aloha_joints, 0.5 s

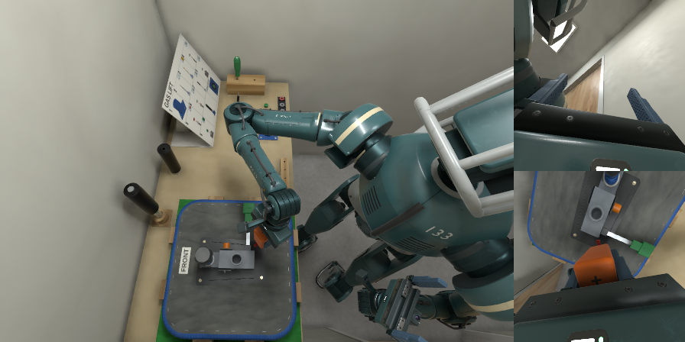R joints 77 52 -73 132 76 -98 78, 373 -172 237, 22 1 -98, -2 -100 -1, 42. L joints -10 18 -33 129 13 76 -149, 225 157 421, -6 11 99, 95 31 2, 110. Torso joints 415. Base. Camera 495 -66 964, -29 -35 -89, -81 59 3
[-0.177, 0.319, -0.576, 2.251, 0.219, 1.335, -2.593, 1.00, 1.346, 0.899, -1.273, 2.305, 1.329, -1.702, 1.370, 0.38, 0.415, 0.000, 0.000, 0.000]

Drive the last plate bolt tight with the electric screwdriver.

[-0.174, 0.317, -0.575, 2.250, 0.221, 1.331, -2.592, 1.00, 1.327, 0.903, -1.290, 2.304, 1.300, -1.684, 1.368, 0.29, 0.414, 0.000, 0.000, 0.000]
